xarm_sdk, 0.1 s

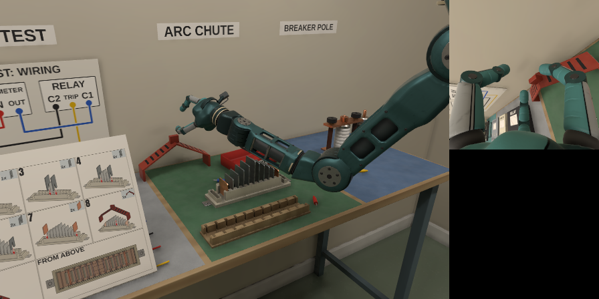R 768 19 1050, 93 -11 -36, -35 8 -93, 60, tips 0 -37 152, 33 19 152, -34 19 152. Base. Camera 41 744 1361, 57 -73 -38, -79 -62 -1
arm.set_servo_cartesian([767.9, 19.5, 1050.3, -111.2, 1.8, -97.5])
arm.set_gripper_position(344)
arm.move_thumb(0.0, -37.4, 152.5)
arm.move_index(33.3, 19.2, 152.1)
arm.move_middle(-33.6, 19.4, 152.4)
base.move(0.0, 0.0, 0.0)

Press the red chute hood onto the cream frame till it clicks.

arm.set_servo_cartesian([797.1, 29.2, 1044.1, -116.6, 2.0, -105.7])
arm.set_gripper_position(286)
arm.move_thumb(0.0, -31.4, 151.5)
arm.move_index(26.3, 15.3, 151.1)
arm.move_middle(-26.6, 15.4, 151.4)
